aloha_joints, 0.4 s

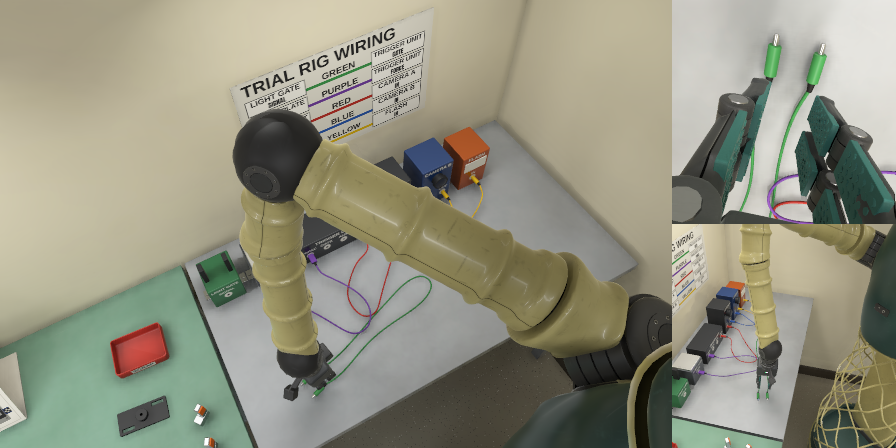R joints 116 4 11 121 81 22 -138, 552 -192 75, 0 -18 -98, 86 -50 9, 32. Torso joints 830. Base. Camera 300 115 1264, 25 -49 -83, -93 -35 -7
[2.026, 0.066, 0.196, 2.107, 1.411, 0.389, -2.407, 0.29, 0.830, 0.000, 0.000, 0.000]

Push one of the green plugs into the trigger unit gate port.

[1.990, 0.114, 0.184, 2.095, 1.338, 0.291, -2.487, 0.29, 0.830, 0.000, 0.000, 0.000]
